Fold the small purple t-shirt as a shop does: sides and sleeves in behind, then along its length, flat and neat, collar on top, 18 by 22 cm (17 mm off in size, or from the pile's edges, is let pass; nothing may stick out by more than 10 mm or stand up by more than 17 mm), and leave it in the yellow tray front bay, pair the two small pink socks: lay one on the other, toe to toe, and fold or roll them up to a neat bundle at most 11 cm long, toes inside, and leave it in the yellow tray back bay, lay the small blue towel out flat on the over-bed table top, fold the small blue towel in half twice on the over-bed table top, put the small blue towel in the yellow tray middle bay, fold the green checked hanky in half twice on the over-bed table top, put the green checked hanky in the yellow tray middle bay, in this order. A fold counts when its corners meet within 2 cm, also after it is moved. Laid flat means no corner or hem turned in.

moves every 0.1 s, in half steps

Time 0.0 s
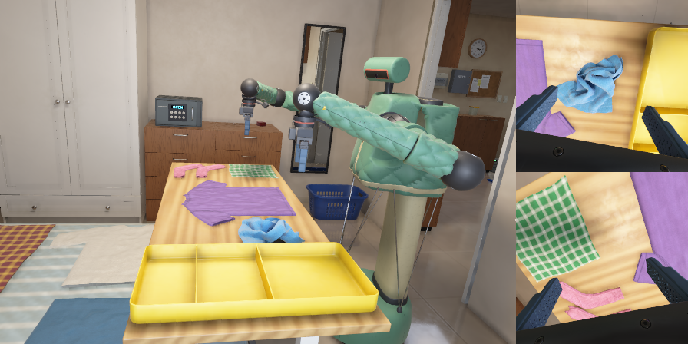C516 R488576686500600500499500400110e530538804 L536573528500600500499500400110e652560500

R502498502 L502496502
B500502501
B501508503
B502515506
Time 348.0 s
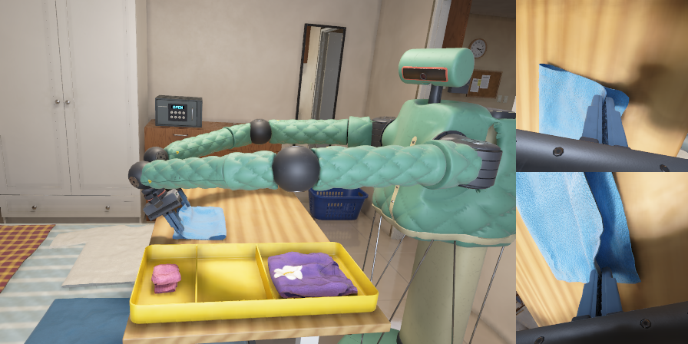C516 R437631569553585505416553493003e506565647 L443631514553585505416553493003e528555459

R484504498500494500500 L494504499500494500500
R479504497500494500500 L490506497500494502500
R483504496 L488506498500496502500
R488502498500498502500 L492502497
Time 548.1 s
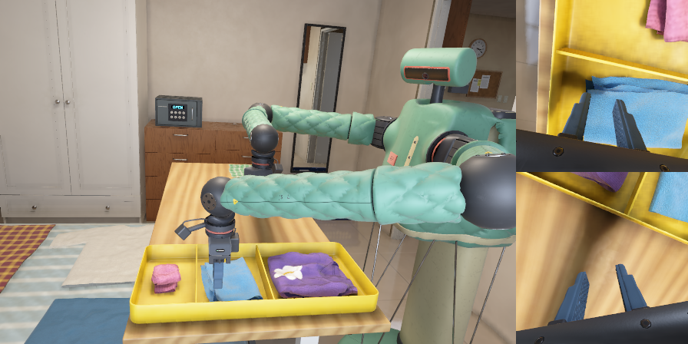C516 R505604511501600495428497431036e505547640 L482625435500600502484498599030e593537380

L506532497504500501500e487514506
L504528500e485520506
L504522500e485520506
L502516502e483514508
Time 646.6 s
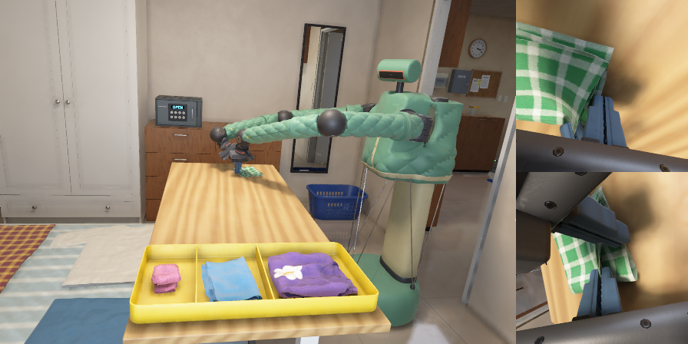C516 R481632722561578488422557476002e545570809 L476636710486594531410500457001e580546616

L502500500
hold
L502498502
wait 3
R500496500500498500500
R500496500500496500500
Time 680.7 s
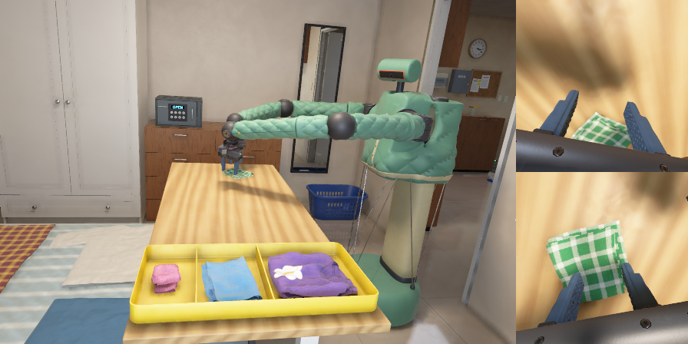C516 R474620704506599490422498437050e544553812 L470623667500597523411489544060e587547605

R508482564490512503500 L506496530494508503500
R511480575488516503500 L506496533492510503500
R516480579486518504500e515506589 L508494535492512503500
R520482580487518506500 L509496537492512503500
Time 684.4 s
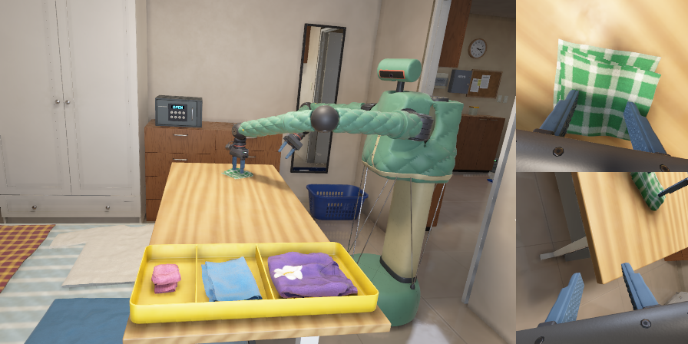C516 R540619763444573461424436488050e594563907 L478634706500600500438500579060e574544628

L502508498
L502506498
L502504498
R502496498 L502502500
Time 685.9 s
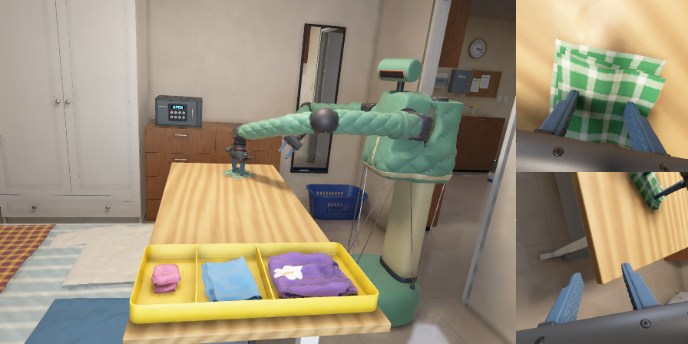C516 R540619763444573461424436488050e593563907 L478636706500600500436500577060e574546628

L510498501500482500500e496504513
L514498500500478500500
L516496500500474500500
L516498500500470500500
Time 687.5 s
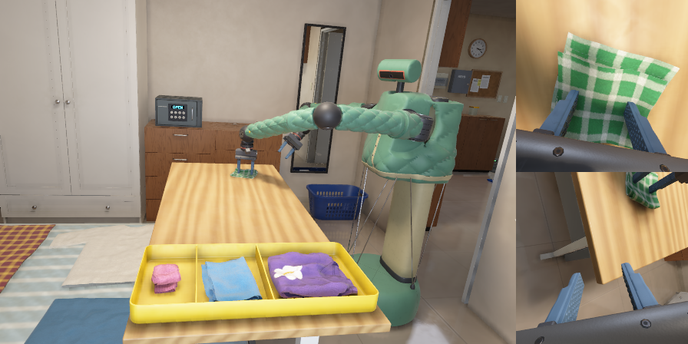C516 R540619763444573461424436488050e593564907 L488636708500600499401500512060e576541625

hold
hold
L510498501
L518500502
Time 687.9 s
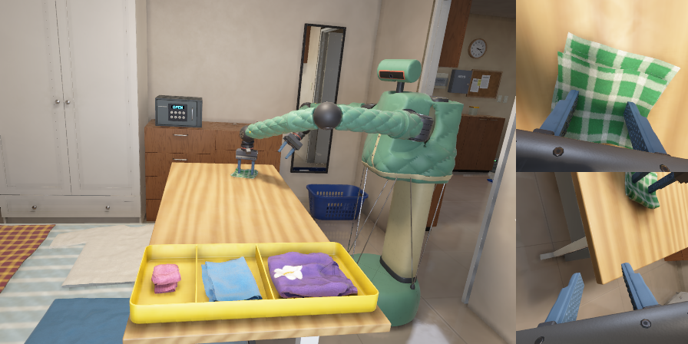C516 R540619763444573461424436488050e593564907 L489636709500600499401500512060e576541625

L535498504
L551498506
L559500507e508500485
L557498507e507494489
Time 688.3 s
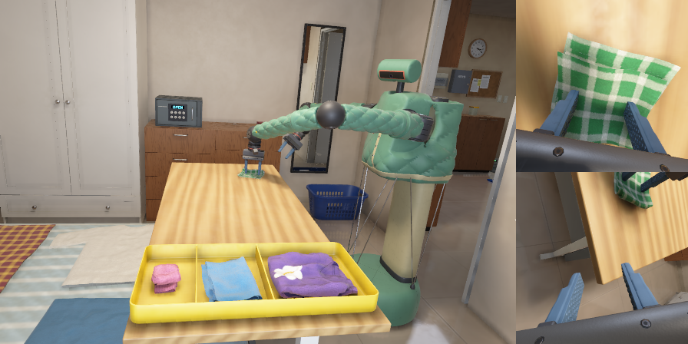C516 R540619763444573461424436488050e593564907 L499636710500600499401500512060e578539621

L545498506
L527500503
L512500500502500500500
hold
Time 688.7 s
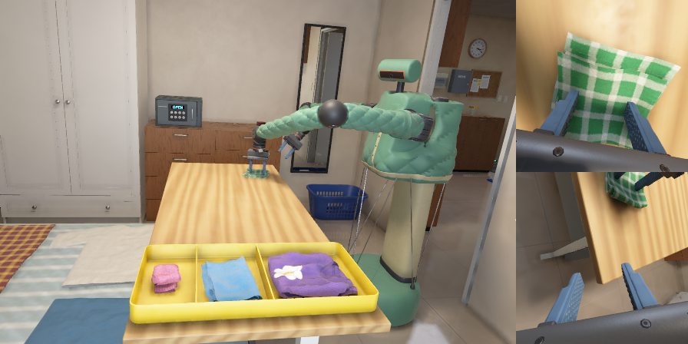C516 R540619763444573461424436488050e593564907 L504636711500600500401500512060e579538618

hold
hold
L506498499
L510498499500498500500
L514498500500496502500
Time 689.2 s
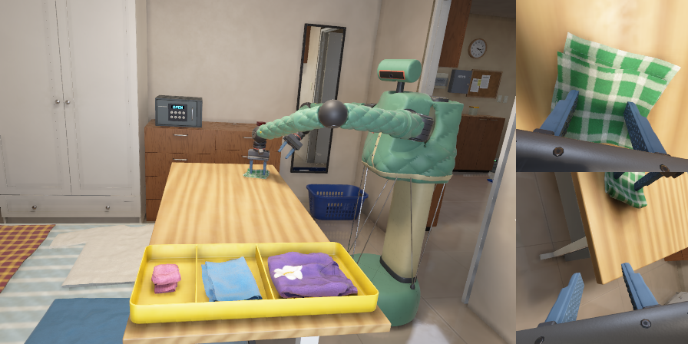C516 R540619763444573461424436488050e593564907 L505636711500600500401500511060e580538618

L518498502500494502500
L527500503500494500500
L531500502500492500500
L535500504500490500500e500500500
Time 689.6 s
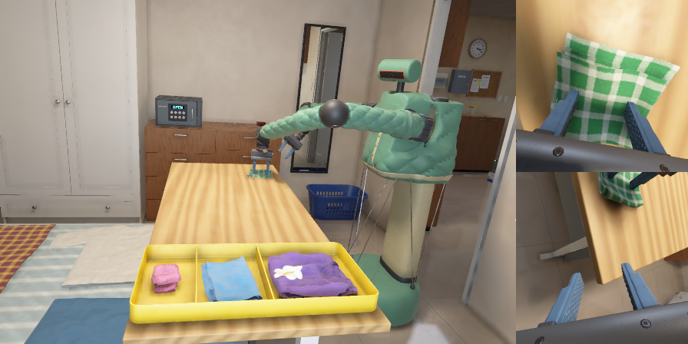C516 R540619763444573461424436488050e593564907 L510636712500600500400500507060e581537616

L533500504500490500500e499496504
L529500502500492500500e498504502
L522498501500494500500
L516498500
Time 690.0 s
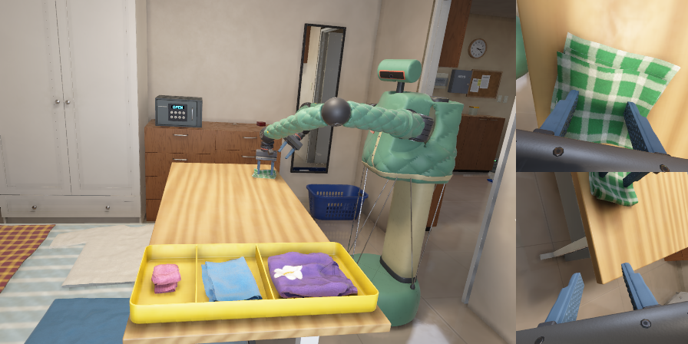C516 R540619763444573461424436488050e593564907 L515636713500600500400500501060e582535615

L510500501
hold
hold
hold
L504498500500498502500
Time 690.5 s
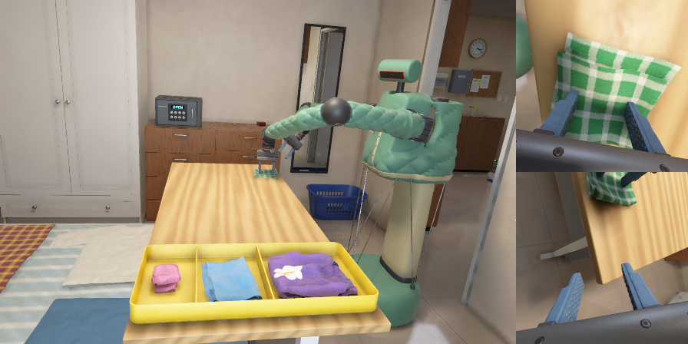C516 R540619763444573461424436488050e593564907 L516636713500600500400500500060e582535615

L504498500500496502500
L506500499500496500500
L510500499500494500500
L514498500500490500500
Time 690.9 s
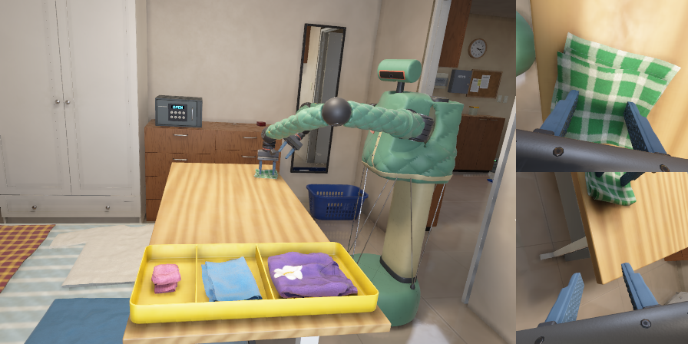C516 R540619763444573461424436488050e593564907 L517636713500600499400500497060e582535614

L518500502502488502500
L523500503502488502500
L527498503500490500500
L531500504500492500500e498500502
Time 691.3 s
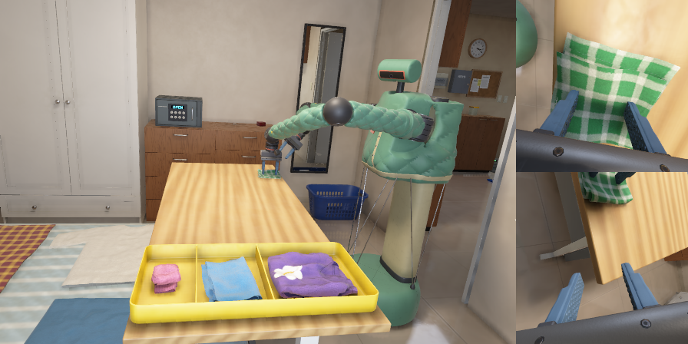C516 R540619763444573461424436488050e593564907 L522636714500600500401500488060e583534613

L533500504500494500500e500498500
L531500502
L524500501
L518500500
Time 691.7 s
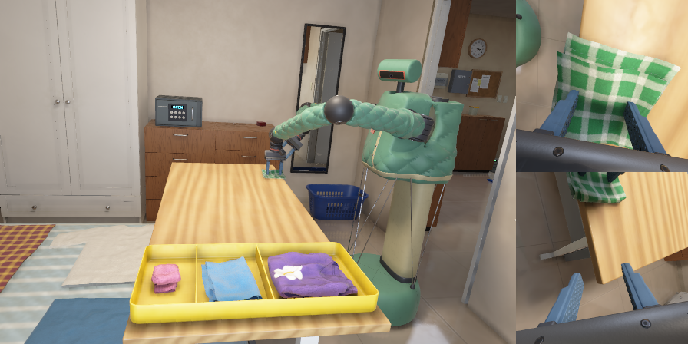C516 R540619763444573461424436488050e593564907 L528636715500600500401500485060e584533612

L512498500
L506498499
hold
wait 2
L502492498
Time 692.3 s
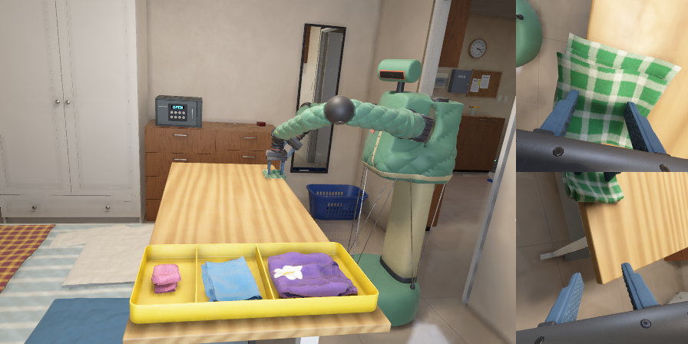C516 R540619763444573461424436488050e593564907 L529636715500600500401500485060e584533612

L502484498
L502470498
L506458497500500504500
L517460488503500512500e519482475
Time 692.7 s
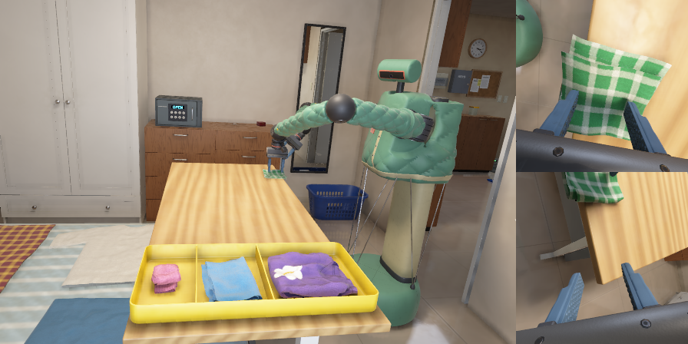C516 R540619763444573461424436488050e593564907 L529631714499600500401499485060e586530610

L529468476508500519500e535482455
L536478467511500523500
L536486469509500523500
L531492474507500521500
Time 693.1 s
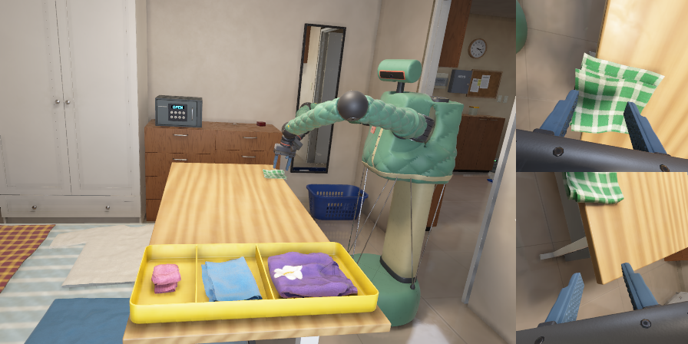C516 R540619763444573461424436488050e593564907 L536626709484598506402485485060e595526599

L524496481506502517500
L517498488505502511500
L511498491503500506500
hold
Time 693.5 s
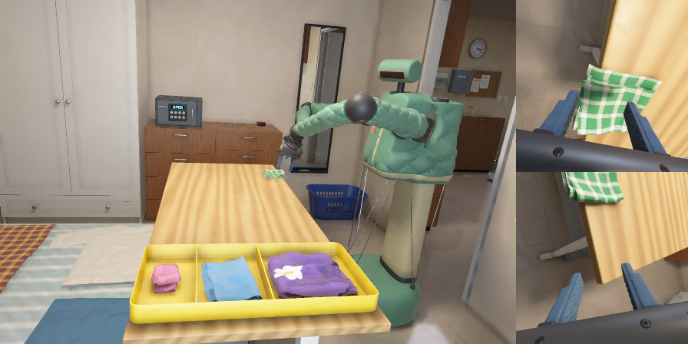C516 R540619763444573461424436488050e594564907 L539626706475596510404476485060e600527592

L504498498
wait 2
L504498500
L504500501500500498500
L504504503497500492500
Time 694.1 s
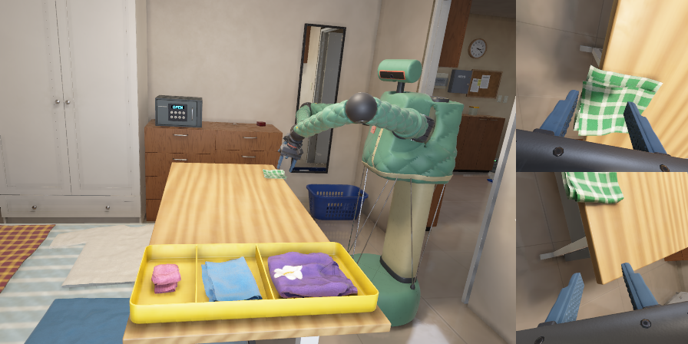C516 R540619763444573461424436488050e594564907 L540627706475596510404477485060e600527593

L505506505497500488500
L505510507494498487500
L505512507494498483500e470502534
L507514509494498481500
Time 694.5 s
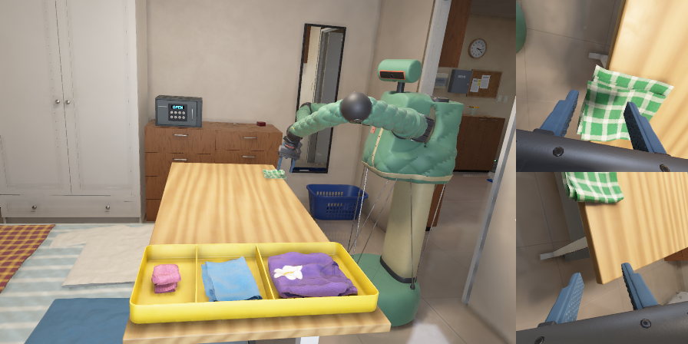C516 R540619763444573461424436488050e594564907 L540629708486599506402487485060e596527597

L507512509494498481500
L507512507494500485500
L505508505495500489500
L506504503497500492500
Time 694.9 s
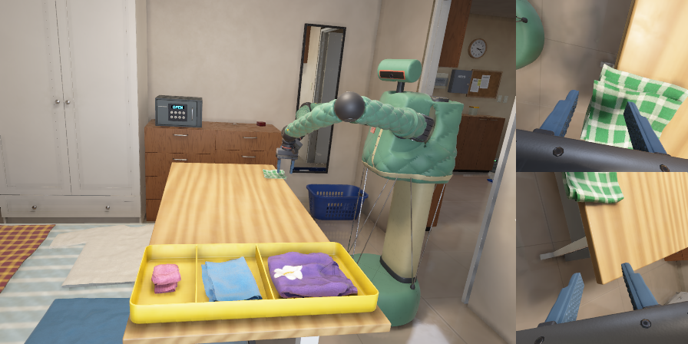C516 R540619763444573461424436488050e593564907 L541632710497600501401498484060e591528603

L504500501497500494500
hold
L502498500
hold
hold
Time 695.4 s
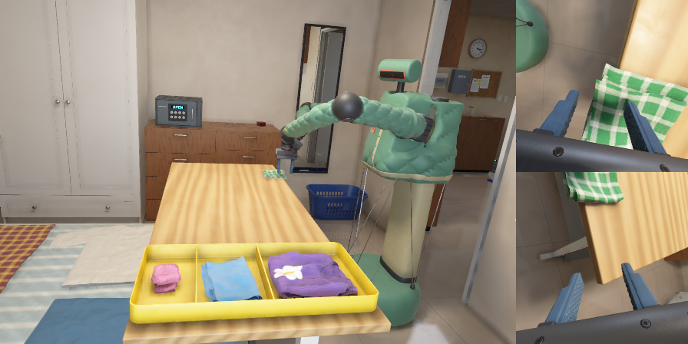C516 R540619763444573461424436488050e594564907 L541632710500600500401500484060e590528604

L502504498
L502512498
L502516498
L502512500
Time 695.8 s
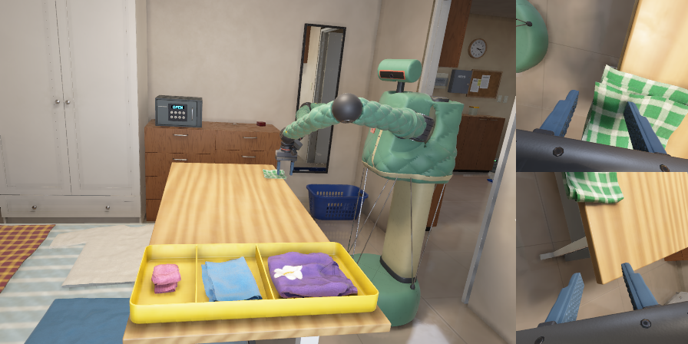C516 R540619763444573461424436488050e593564907 L541635710500600500401500485060e590530604

L502506500
hold
L504498498
hold
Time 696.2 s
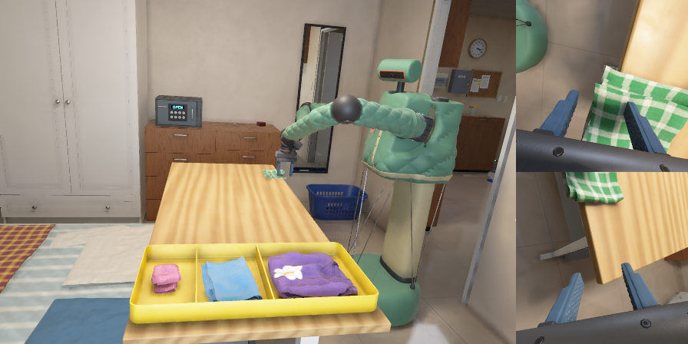C516 R540619763444573461424436488050e593564907 L541636710500600500401500485060e589531604

hold
hold
L501498494
L500498488
L500498484
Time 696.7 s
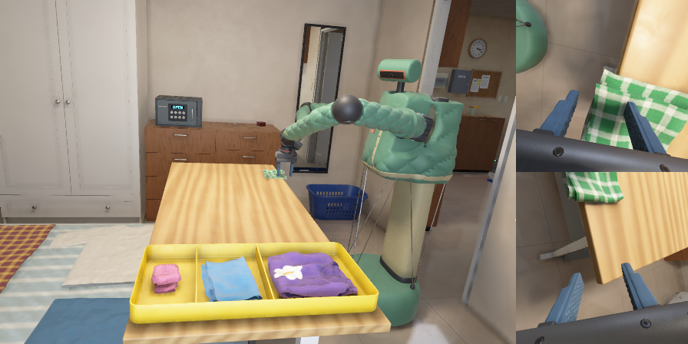C516 R540619763444573461424436488050e594564907 L541636708500600500401500484060e590531603

L500498486
Le497502504
hold
L500496500
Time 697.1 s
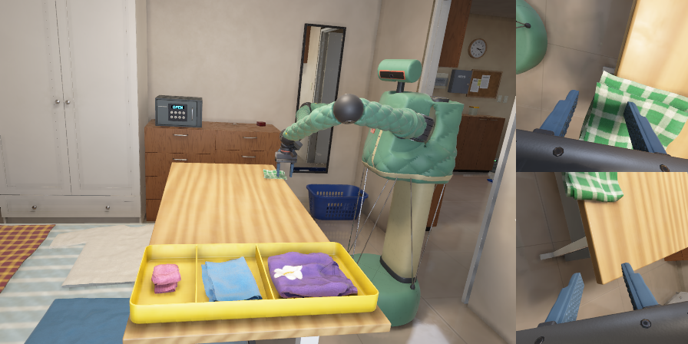C516 R540619763444573461424436488050e594564907 L541636707500600500401500485060e591530603

hold
hold
hold
L503496494
L503496490
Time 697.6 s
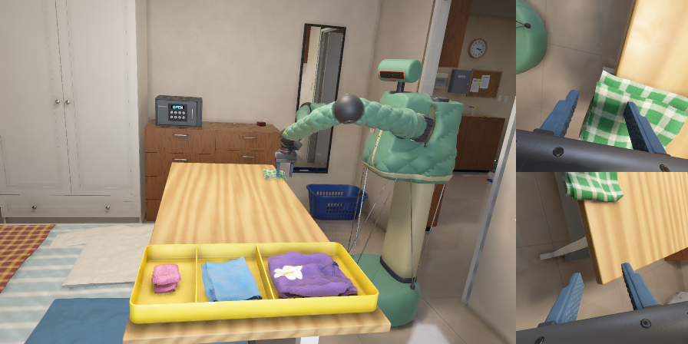C516 R540619763444573461424436488050e593564907 L541636707500600500401500485060e591530602

L502498488
L504498487
L503498492
hold
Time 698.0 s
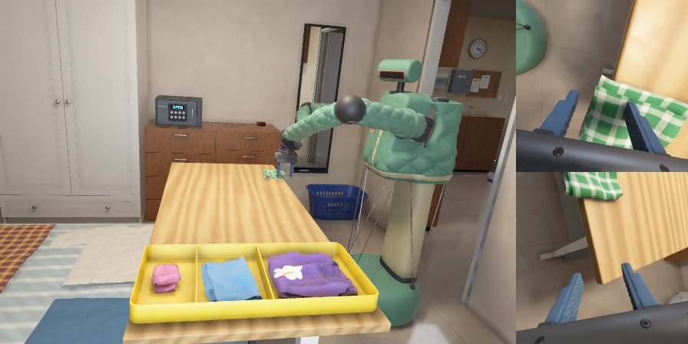C516 R540619763444573461424436488050e594564907 L541636705500600500401500484060e592530601

hold
hold
hold
L504490498500500500490
L504482498
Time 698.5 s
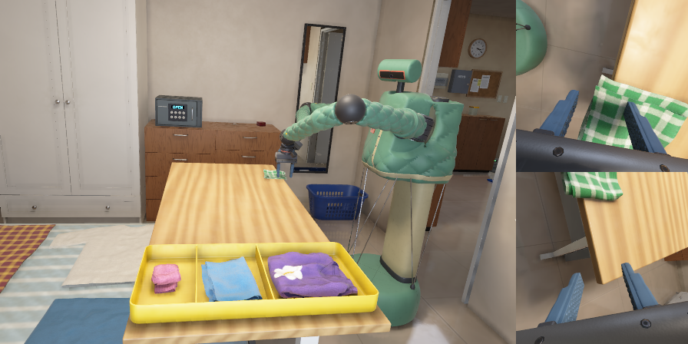C516 R540619763444573461424436488050e594564907 L541636705500600500401500484060e592530601

L506472499502500502500
L508464499503500506500
L512470499504500514500e513486488
L514482500505500522500
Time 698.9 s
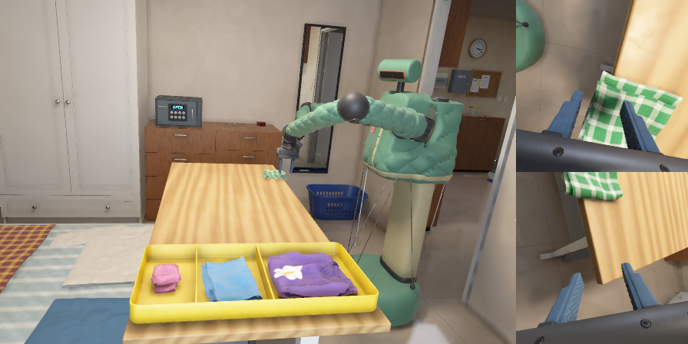C516 R540619763444573461424436488050e594564907 L542630705495600501401495484050e595527598

L514490498505502526500
L514494498507502527500
R502498498 L512496499507502527500
L512496500507502525500
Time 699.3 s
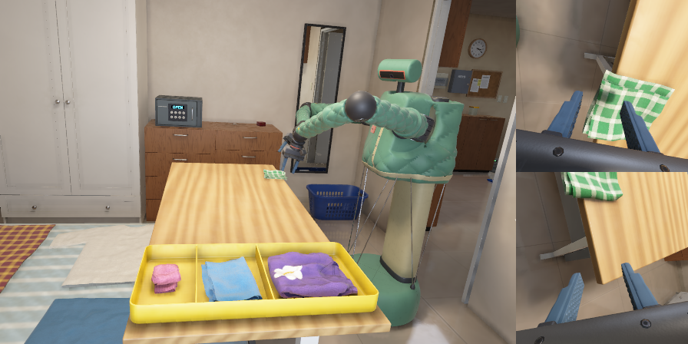C516 R540619763444573461424436488050e594564907 L545629705475597506404477485050e600527592

L512496500507504525500
L512498499507504527500e516518480
L512498499505504528500
L510496499505504526500
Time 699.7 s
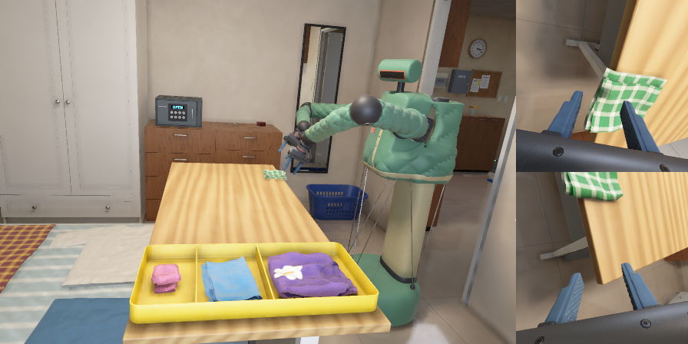C516 R540619763444573461424436488050e594564907 L547628705457590512410459486050e604530587

L510498499505504522500
L508498499504504518500
L506496499503502512500
hold
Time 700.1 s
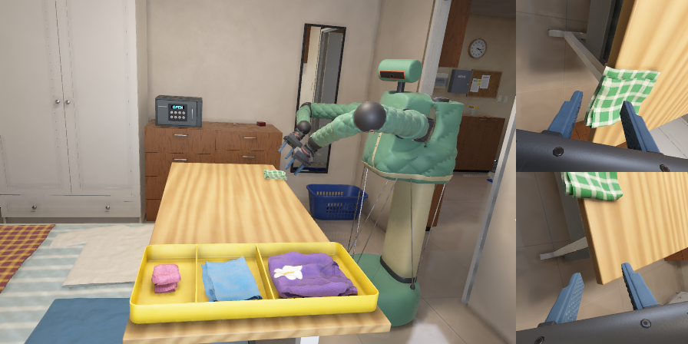C516 R540619763444573461424436488050e594564907 L548628705446583516416448487050e607535584

L504498500500500502500
hold
hold
L502498498
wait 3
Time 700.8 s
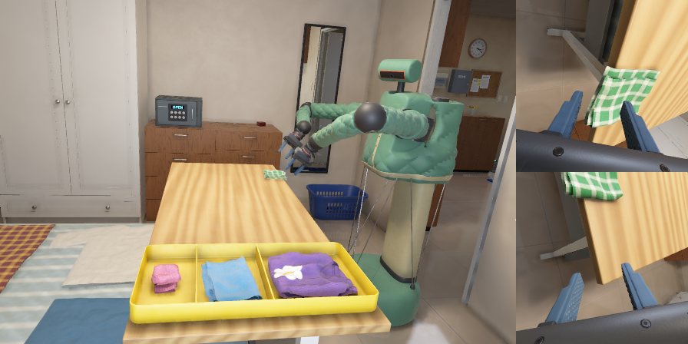C516 R540619763444573461424436488050e594564907 L548628705446582516416447487050e607535583

L502500500
hold
hold
hold
L502496500498500502510
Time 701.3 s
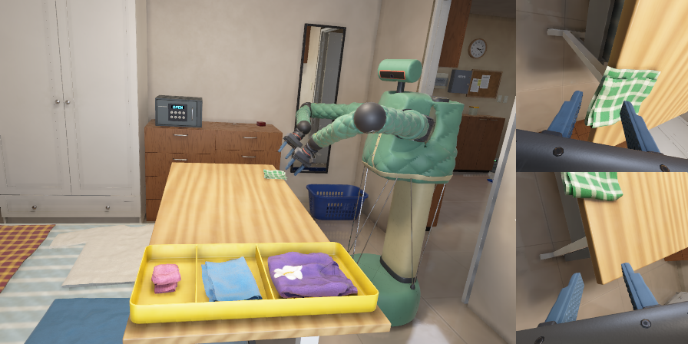C516 R540619763444573461424436488050e594564907 L548628705446582515416447487050e607535584

L502496500497498504500
L502498502495496505500
L501500506493496507500
L499498508489494509500
